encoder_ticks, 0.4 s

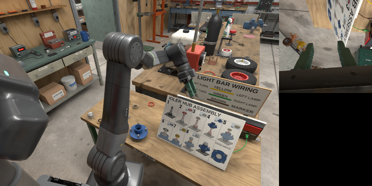R joints 22 30 77 -35 88 91, 429 -342 383, -41 -46 -79, 90 -35 -26, 46. Torso joints 480. Base. Camera -212 -215 852, 77 19 -61, 21 -98 -4
2294,2392,2919,1648,3054,3081,46,480,0,0,2048

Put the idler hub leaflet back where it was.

done
